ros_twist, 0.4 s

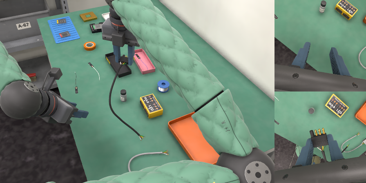R 588 -415 1061, 2 1 -100, -12 -99 -1, 31. L 446 -302 956, 59 -30 -75, -45 -89 0, 44. Camera -12 -586 1530, 70 15 -70, 21 -98 0

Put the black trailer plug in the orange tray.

right_twist: {linear: {x: -0.001, y: -0.080, z: -0.006}, angular: {x: 0.00, y: -0.04, z: 0.72}}
right_gripper: {position: 0.021}
left_twist: {linear: {x: 0.000, y: 0.000, z: 0.000}, angular: {x: 0.00, y: 0.00, z: 0.00}}
left_gripper: {position: 0.044}
